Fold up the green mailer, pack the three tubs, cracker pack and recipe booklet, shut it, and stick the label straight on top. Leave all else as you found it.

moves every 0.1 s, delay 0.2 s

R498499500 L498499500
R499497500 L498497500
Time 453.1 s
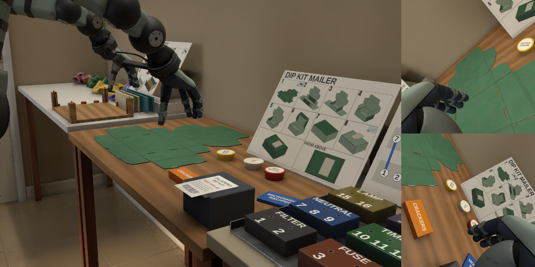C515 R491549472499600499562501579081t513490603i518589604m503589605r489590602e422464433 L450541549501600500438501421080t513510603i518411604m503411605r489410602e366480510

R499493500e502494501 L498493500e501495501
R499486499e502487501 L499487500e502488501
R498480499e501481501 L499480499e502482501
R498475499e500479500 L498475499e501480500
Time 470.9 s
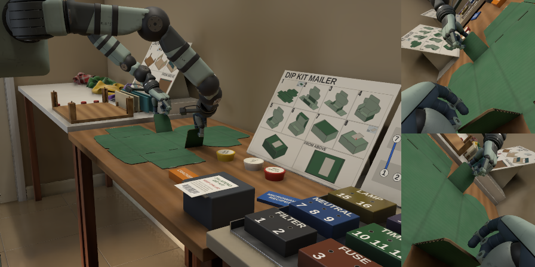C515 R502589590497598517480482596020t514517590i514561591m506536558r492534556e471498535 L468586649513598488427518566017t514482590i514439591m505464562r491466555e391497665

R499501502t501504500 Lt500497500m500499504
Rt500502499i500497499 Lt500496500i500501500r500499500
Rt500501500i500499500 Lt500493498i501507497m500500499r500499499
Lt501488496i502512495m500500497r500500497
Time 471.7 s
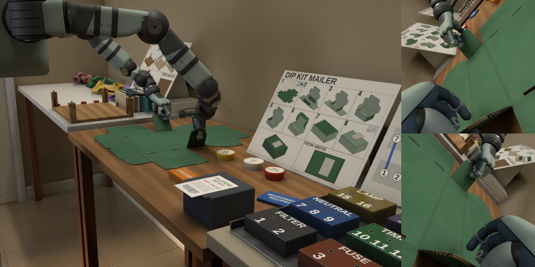C515 R501591590496599517480483596015t514520590i514557591m505537562r492534555e471500535 L468590648513598488427517566008t514476589i515448589m505464561r492466554e392501663

Li500499501
Rt501501500
hold
Rt501500500i500497500 Lt500497500i500503500
Rt500499500i500495500 L499499499t500495500i500505500
Rt499500500 Li500505500
Ri501495500 Li501505500
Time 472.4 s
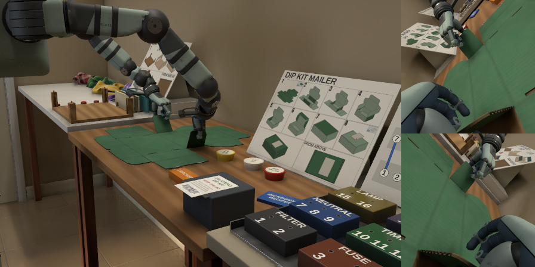C515 R501591590496599517480483596014t514520591i514557591m505537562r492534556e471500535 L468589649513598488427517566013t514479591i514442592m505464562r491466555e392501664

Rt500501500i501495500 Lt500498500i501505500
Li501505500
Ri500495500 Lt500498500i500505500
Ri500495500 Lt500498500i500505500
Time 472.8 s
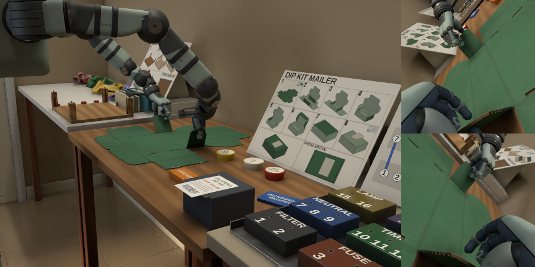C515 R501591590496599517480483596011t514520591i515551592m505537562r492534556e471500535 L468589648513598488427517566005t515474591i515448592m505464562r491466555e392501664

Ri500495500 Lt500497500i500505500
Ri501495500 Lt500496499i501505499
Rt500503499i500499499 Lt500499499i500501499
Rt500505498i500498498m500500498r500500498 Lt501497498i501503498m500500499r500500499
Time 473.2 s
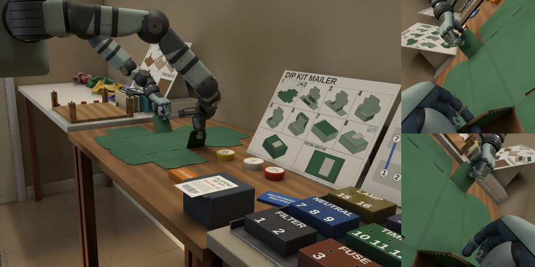C515 R501591590496599517480483596008t514520591i516546592m505537562r492534556e471500535 L468589648513598488427517566001t515472591i516454592m505464562r491466555e392501664

Rt501508498i501497497m500500497 Lt501495497i501505496m500500497r500500497
hold
Rt501507497i501496498m500500497r500500498 Lt501493497i501505497m500500497
Rm500500497 Li501504498m500500497r500500498
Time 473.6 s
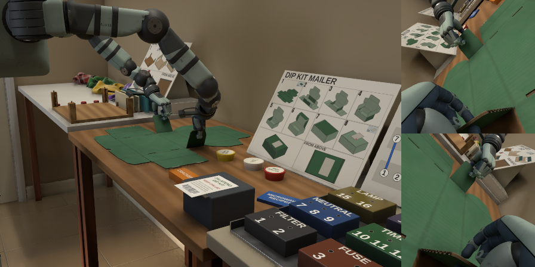C515 R501591590496599517480483596004t514523591i516543590m505537561r492535555e471500535 L468589648513598488427517566000t515471590i516456591m505464561r491466554e392501664

R498499500501500500500i500498500r500500498 Li501504499r500500498
Rm500500497r500500498 Lr500500498
Li500503499m500500497r500500498
Rm500500498r500500498 Lr500500498
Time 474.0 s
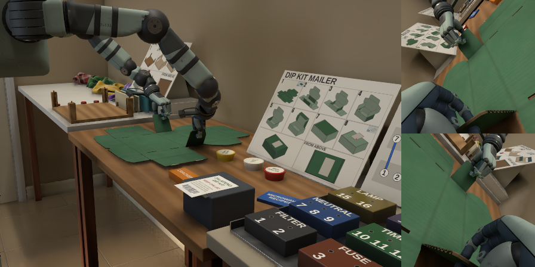C515 R501591590497599517479483596000t514525591i517539588m505537557r491536554e471500535 L468589648513598488427517566000t514471590i517458590m505463559r491466552e392500664

Ri500499499m500500498r500500498 Lr500499498
Rm500500498r500500498
Rm500501498r500500498 Lm500500498r500499498
Rr500500498
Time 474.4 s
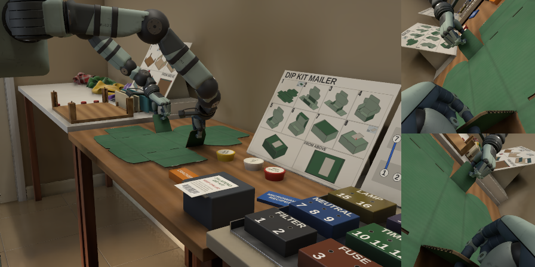C515 R501591590497598517479482596000t514526591i517540589m505537555r491537552e471500535 L468589648513598488427517566000t514472590i516458590m505462557r491466549e392500664

hold
R500500499r500500498
Lm500500498r500499499
hold
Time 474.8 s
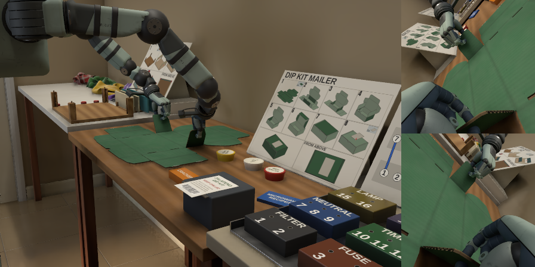C515 R501591590497598517479482596000t514526590i517541589m506538553r491537550e471500535 L468589648513598488427517566000t514472590i516458591m505461555r491465547e392500664

hold
R501498497500499500500r500500499 L502499493
R503497495500498500500 L505499487500499500500
R502497495 L507498483
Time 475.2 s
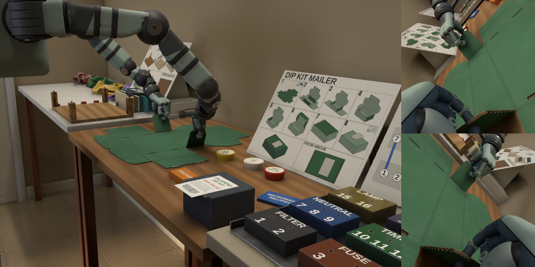C515 R501591590496598517479482596000t514526590i517541589m506538553r491537548e471500535 L468589648513598488427518566000t514471590i516457591m505461554r491464546e392500664

R500498498t500503498 L507498483500499500500m500501499e505501495
Rr500500499 L504499489500499500500i500502500e503504497
Rt501503498 L500502495i500502499
hold
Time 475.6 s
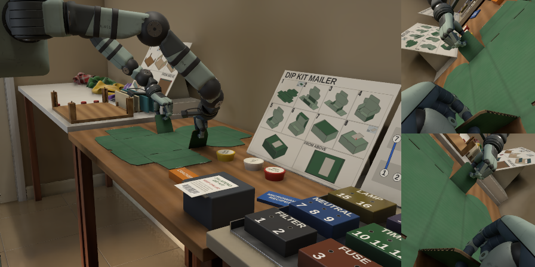C515 R503590588496598517478483596000t514526591i517540589m506539553r491537547e471501534 L471588643513598489426517565000t514472590i517459590m505460553r491464546e394499662

hold
Rt501503498
Rt500502499 Lt501496499i500501499
Rt500500499i500501500m500500501 Lt500501500i500500501m500500501
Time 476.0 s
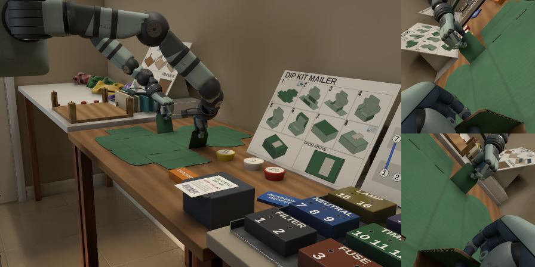C515 R502590588496598517477483596001t514526591i517539589m506539553r491537547e471502534 L472588642513598489426517565000t514472590i516460590m505461552r491464546e394499662

Rt500499500m500500501 Li500499500
Rm500501500 Lt500501500
Rt500499500i499501501m500500499 Lt500501500i499498500m500500501
Rt500498500i499502501 Lt500502500i499497501r500500501
Rt500495499i499506501m500499501r500500501 Lt500505500i499493501m500501503r500501502
Rt500491500i498513501m500499503r500499504 Lt500509501i498487501m500503507r500502505
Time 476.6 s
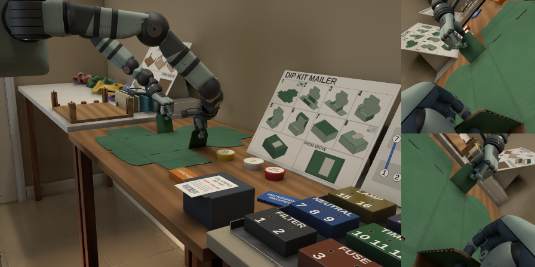C515 R502590589496598517478482596003t514524591i517540589m506540553r491537547e471502534 L472588642514598489426518565001t513474591i516459590m505461552r491464546e394499662

Rt500491499i498516501m500498506 Lt500512499i498485500m500504508r500502505
Rt499491500i498516501m500498507r500499504 Lt500513499i498486500m500501506r500502505
Rt499491501i498514501m500499506r500499504 Lt499510500i498487500m500500505r500501505
Rt499492504i498511501r500499504 Lt500508503i499489500
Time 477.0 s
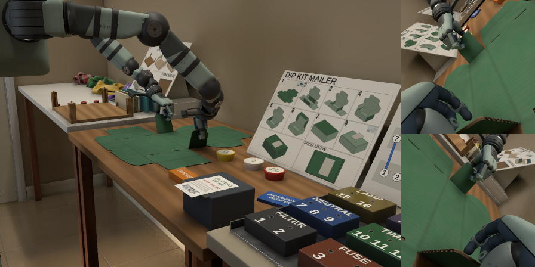C515 R503590589496598517478482596016t513516591i515552590m506538556r491536549e471502534 L471589642513598489426517565014t513482591i515447591m505463557r491466550e394500662

Rt500495502r500499504 Lt501504502i499493500
Rt500499500m500500501 Lt500500501
Rt500502498 Lt500498498
Rt499503498i500501500 Lt499497498
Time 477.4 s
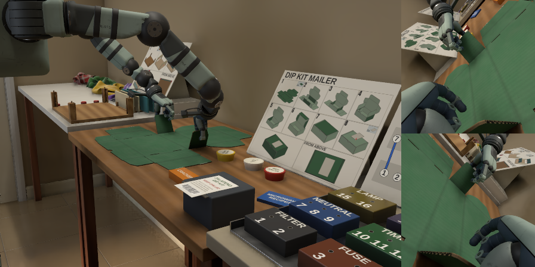C515 R503590589496598517478482596032t513507593i513566592m506537561r491535554e471501534 L471589642513598489426517565032t513493592i513433591m505464562r491467555e394500662

R499492499t500503499 L498492501
R500482497t500502499 L497482502
R500475496 L497475503t500499500
R500474496 L496475503
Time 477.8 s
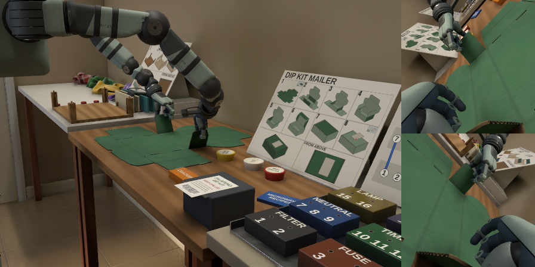C515 R503588588496598517478482596030t512510591i513568592m506537562r491534555e472500534 L471587642513598489426518564030t513490591i513432591m505463562r491467555e394499662

R500480497 L496481503
L498491501
R499498499
hold
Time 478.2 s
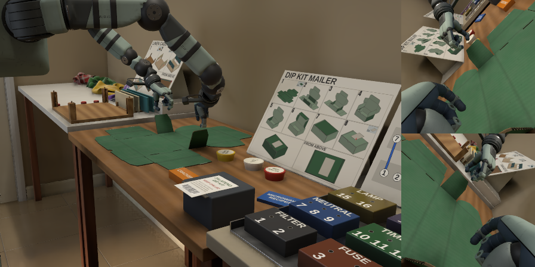C515 R503579587496598517478482596029t513511591i513568592m506537562r491534555e472491533 L470578643513598489426517564029t513489591i513432591m505463562r491467555e391491664

hold
hold
hold
L499500499
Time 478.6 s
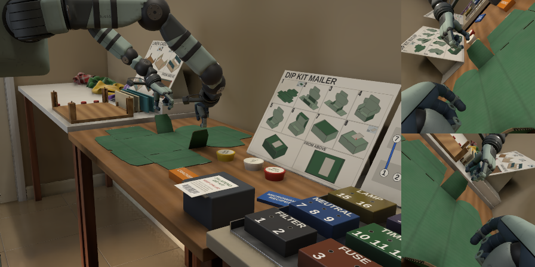C515 R504580587496598517478482596029t513511591i513568592m506537562r491534555e472491533 L471578643513598489426517564029t513489591i513432591m505463562r491467555e391491664

hold
hold
R496500497 L496499499
R482501484499498500500 L477500492500502500500
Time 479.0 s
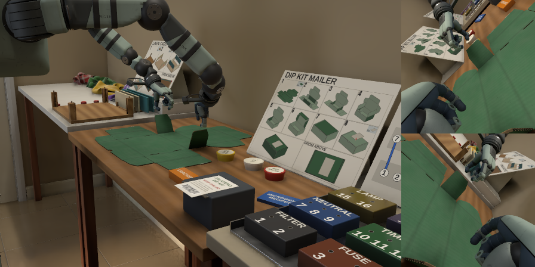C515 R504580587496598517478482596029t513511591i513568592m506537562r491534555e472491533 L471578643513598489426517564029t513489591i513432591m505463562r491467555e392491664

R468501470499496500500 L457501485501503500500
R459501463499495499500 L446501482501503501500
R458502461499495499500 L445501482501504501500e476486513
R460503462499495500500 L446502482500504501500
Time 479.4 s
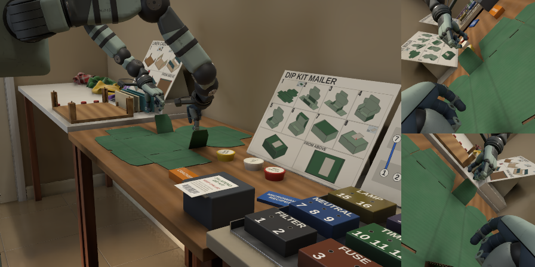C515 R495580579495599516475483595029t513511591i513568592m506537562r491534555e471486532 L459579640513599489427517567029t513489591i513432591m505463562r491467555e388487667

R462504462499495500500 L447503482500504501500
R461505462498495500500 L448504481500504501500
R461508463498495500500 L449507481501504501500
R466516469499496500500 L456515483500504501500
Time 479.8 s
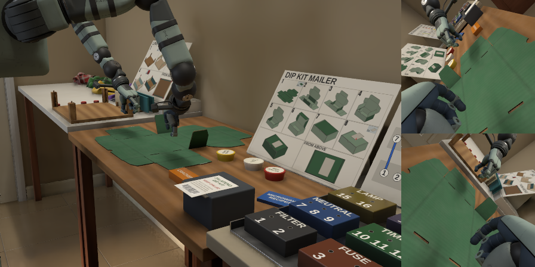C515 R478582563496599515468485593029t513511591i513568592m506537562r491534555e470479531 L436580632511599489431515571029t513489591i513432591m505463562r491467555e377481672

R473525476 L465524486
R481533485 L476533489500501501500
R487536492 L486536491e505532502
R492530496500499500500 L492531494
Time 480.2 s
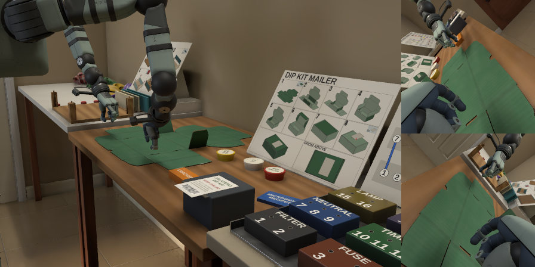C515 R465590551495599513464486592029t513511591i513568592m506537562r491534555e471482529 L419588626510599489434514573029t513489591i513432591m505463562r491467555e372484675

R495522498 L496522497
R497511499 L498511498
R498505499
L500501500
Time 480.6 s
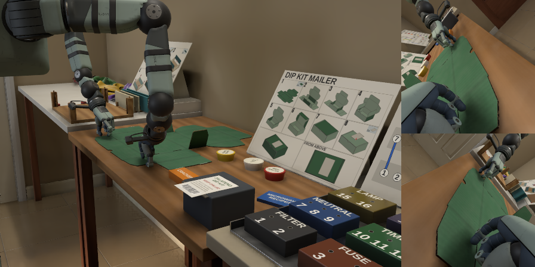C515 R462601549495599513463486592028t512512590i513568592m506537562r491534555e473494527 L416600624509599490434514574029t513489591i513432591m505463562r491467555e374495675

R499504500500500501500t502498501 L500501500
hold
R496503503t503498501 L502501497
R494503506t503498500 L505501493
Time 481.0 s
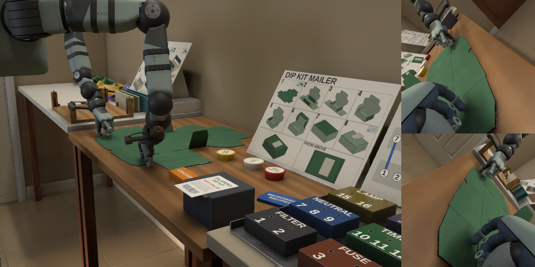C515 R462601549496599513463487592028t511512590i513568592m506537562r491534555e473494528 L416600624509599490434514574028t513489591i513432591m505463562r491467555e374496675

R492502508 L506501491
R492501509500500501500 L506500491501500500500
R493496508495500499500t504500500 L505495492505500504500
R493490508489500496500 L504489493509500508500t501498499
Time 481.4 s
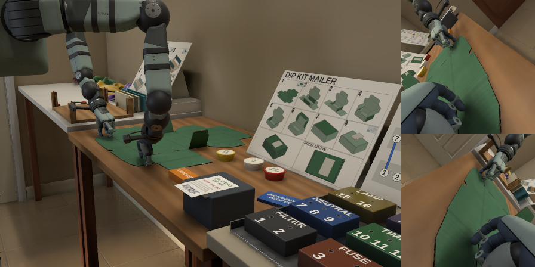C515 R461600551496599512463487592031t511509591i513568592m506537562r491534555e473494529 L418600622509599490434513574030t512490591i513432591m505463562r491467555e376496674

R494486508486500494500 L504485492511500510500
R493485508485500494500t502505498 L504485492511500511500t501495497
R492487509485501494500t501506498 L505487490512500511500t501494497
R492488510485501494500t501507497 L505489489512500511500
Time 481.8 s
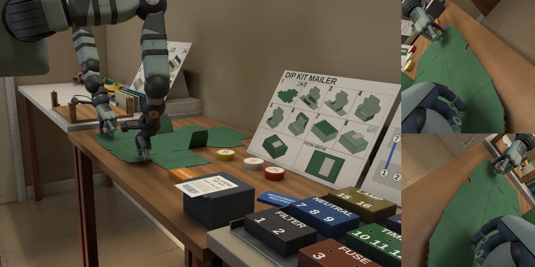C515 R460597552503600494462506592034t514506592i513568592m506537562r491534555e469485539 L419597621496600504433494574033t512493592i513432591m505463562r491467555e383489670

R491489512485501495500t501508497 L507489488512500511500t501494497
R490491513485500495500t501509496 L507490487512500512500t502493497
R489493514486500494500e464485536 L508492486513500511500
R490494512488501495500t500509495e472486523 L507493488511500509500t501493496
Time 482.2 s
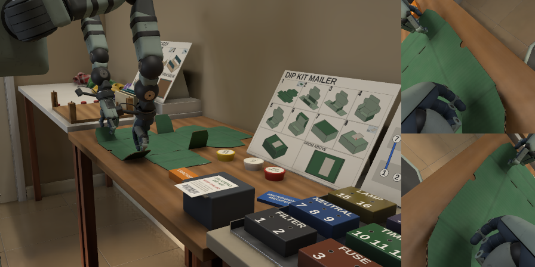C515 R458592554511595472464530588033t514507592i513568592m506537562r491534555e459474555 L420592619480596522436470571032t512492592i513432591m505463562r491467555e395478658

R498492500501501501500t500509495e508488483 L499492500500499500500t501493496
R507493487515501507500t500509495e539494447 L491492513488499490500t501493496
R513502480523501510500e552513427 L487501520481499483500
R513510480526500510500t500496501 L487510518479500481500t500503501
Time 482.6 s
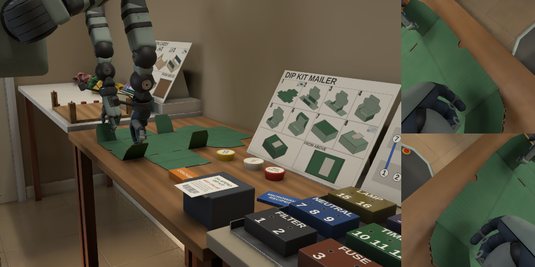C515 R457589555514593465465538586025t514515589i513568592m506537562r491534555e451468561 L420588617474592528439462569025t514486589i513432591m505463562r491467555e402472647

R507517485527500510500t499493503 L489517511478500480500t499506502
R501519493526500510500 L495519504480499481500
R494511507517501507500 L504512492487498487500
R488500519508504503500 L513501481494496493500e499519502
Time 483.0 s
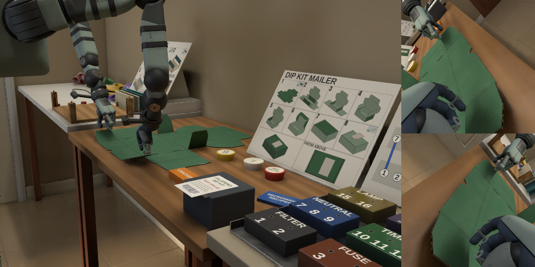C515 R461594549499600501463499593027t513513590i513568592m506537562r491534555e470479531 L417593623500600499433501574027t514487590i513432591m505463562r491467555e380484671

R487485525504511501500 L517486479497491496500
R489476523503517500500t499500500 L515477482498484498500
R488476525502519500500 L516475480499480498500
R485482528502520500500 L518481475499480498500
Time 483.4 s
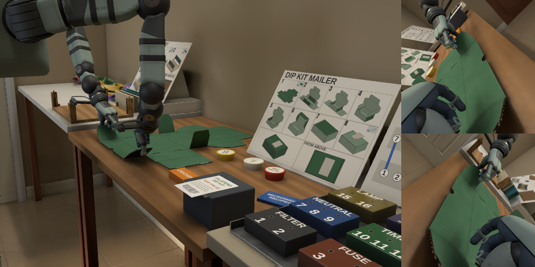C515 R457592557496599515473485595029t513511591i513568592m506537562r491534555e473485524 L423592617511599490427515566029t513489591i513432591m505463562r491467555e376493674

R484492532503521500500 L521492473499479498500
R485501532503521500500t500500499 L523502473499479498500
R486510528503520501500t501500499 L520510475499480498500
R488514522502517500500t502500499 L516514480500483497500e523532481
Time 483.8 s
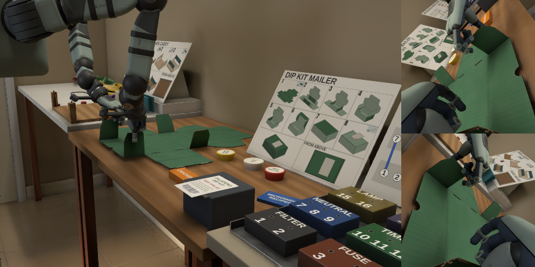C515 R452587570501598518502482598030t511510591i513568592m506537562r491534555e472481526 L431586606516598492411518541029t512490591i513432591m505463562r491467555e382494671

R492511512501511499500t502500499 L508510488500489498500e511523489
R497502502501503499500 L500502497500497499500
R505490488501496500500t502500500 L491491512501505500500
R512481476500490500500 L483482523501510500500
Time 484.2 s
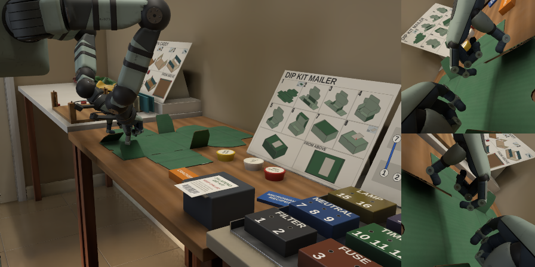C515 R448591578505598520522480595029t513511590i513568592m506537562r491534555e472492530 L437590599520598495405521522029t513489591i513432591m505463562r491467555e391504664

R516480468500485500500 L478479529500515500500
R517482465499482500500t500499500 L475481529499518500500
R516479466497483500500t499500500 L476479528500517501500
R514476471496486500500 L480477524501513503500
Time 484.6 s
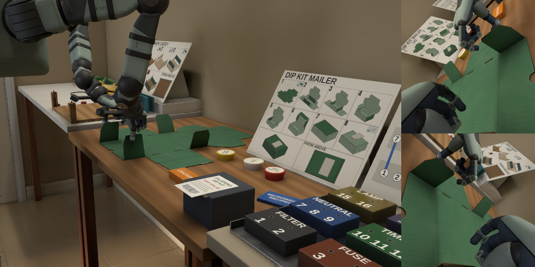C515 R454584567501598521506479598029t514511591i513568592m506537562r491534555e472483523 L430584609519598493410520538029t513489591i513432591m505463562r491467555e382496671

R508484482497492500500t499500500 L487484514501508503500
R502494493499497500500
hold
R500500500
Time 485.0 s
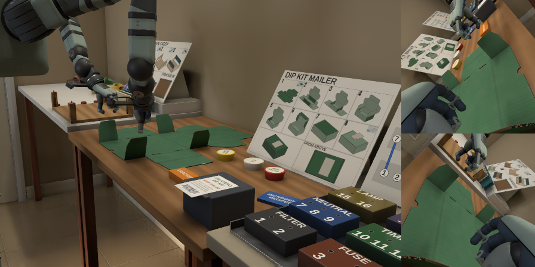C515 R458577557498598517490483598029t513511591i513568592m506537562r491534555e469470518 L423576617515598491417518552029t513489591i513432591m505463562r491467555e369482676

hold
hold
hold
L499500500
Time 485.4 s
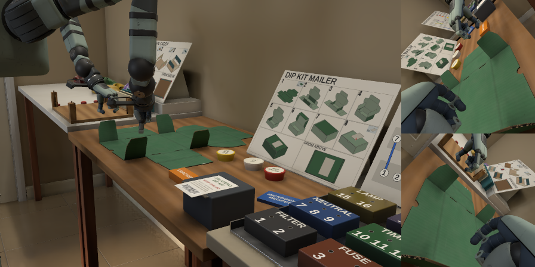C515 R459577558498598517490483598029t513511591i513568592m506537562r491534555e469470518 L423576617515599491416517552029t513489591i513432591m505463562r491467555e369482676

hold
L500500500
hold
hold
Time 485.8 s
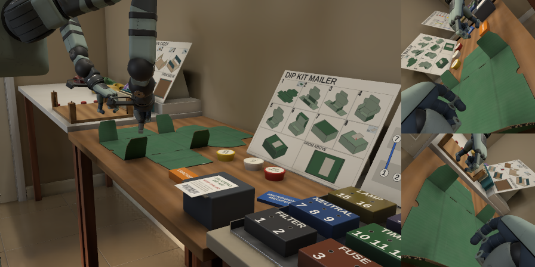C515 R458577558498598517490483598029t513511591i513568592m506537562r491534555e469470518 L423577617515599491416517552029t513489591i513432591m505463562r491467555e369482676

R520502494499494499500 L503502521500505500500
R542505488499489499500 L507505543501511501500e486495503
R553506486499487500500 L509507554501513501500e488496503
R552507485499487500500 L509507554501513501500
R552507485499487499500 L509507553501514501500
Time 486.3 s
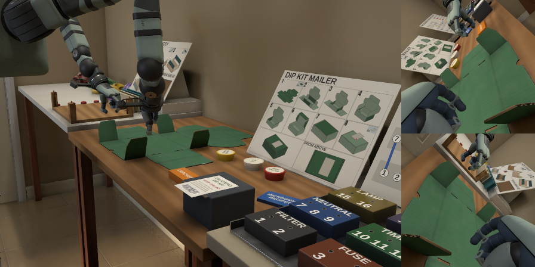C515 R467578555498599517482483597029t513511591i513568592m506537562r491534555e469470518 L425578626513599490421517559029t513489591i513432591m505463562r491467555e366481676

R549509486499487499500 L508510550501514501500
R541517488499488499500 L506518541500512501500
R531526490499489499500 L504527531500511501500
R516533494499492499500 L501534516501508500500
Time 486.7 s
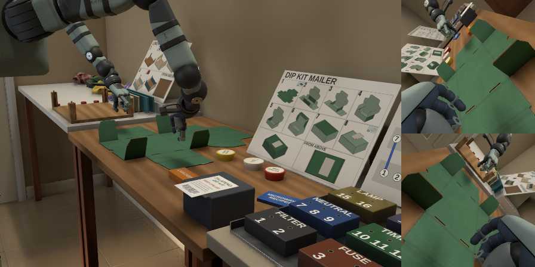C515 R489581549494599514464485592029t513511591i513568592m506537562r491534555e472481514 L429581648510599489434514573029t513489591i513432591m505463562r491467555e367482677

R505536497499495499500 L499537505501506500500
R499531499500497499500 L498531500
R498522500 L499522499500501499500
R498511500 L499511499
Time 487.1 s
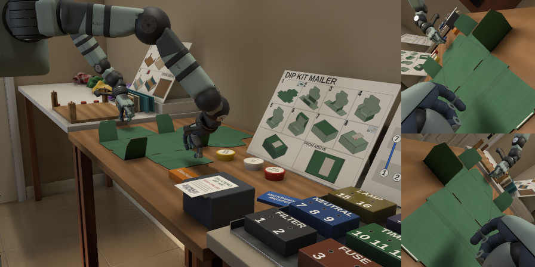C515 R497595546493599512452486587029t513511591i513568592m506537562r491534555e473502511 L430595657507599489444514582029t513489591i513432591m505463562r491467555e374494675

L499503499
L499503499
R499501501
Lt500501500
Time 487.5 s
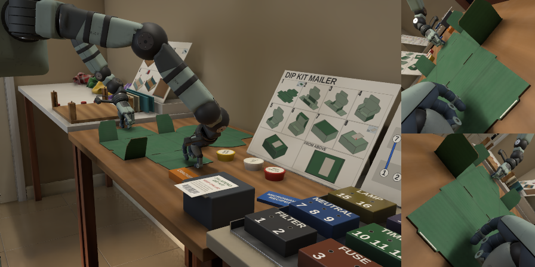C515 R497601546493599512451486586029t512511590i513568592m506537562r491534555e472509510 L430600657508599489445514582028t513489590i513432591m505463562r491467555e375499674

R497501504 L501502496
R495500508 L503502493
R493500509t500499500 L504502490
R493499509499500500500 L504501490500500501500
R493494508495499497500 L503496491505500504500t501501500
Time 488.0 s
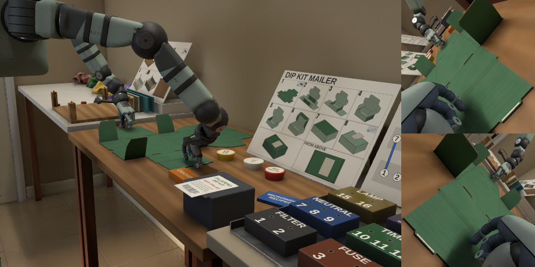C515 R496601547493599512451486586029t513511590i513568592m506537562r491534555e472508511 L431600656508599489445514582029t512489590i513432591m505463562r491467555e376499674

R494489508490499494500 L503491492510501507500
R495486508487500492500t500503499 L503487492512501509500t501498500
R494485508486500491500t500505499 L503485491513500509500t500496499e520473486
R492486508485500491500t500506498 L504486490514500509500t499494498e521475483
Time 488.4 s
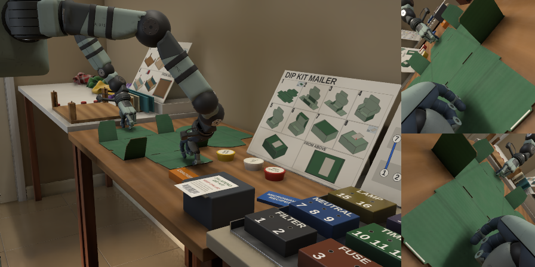C515 R495599549498600504450496587034t513506592i513568592m506537562r491534555e474499519 L432599654502600497444504583033t514494592i513432591m505463562r491467555e380494672

R492488509485500492500t500507498 L505488489514501509500t499493497
R492490511486500492500t500508497 L506489488514501510500t499492497
R491492512486499492500 L507491487514500510500
R490492513486499492500t499508496 L507491486514500509500t498491496
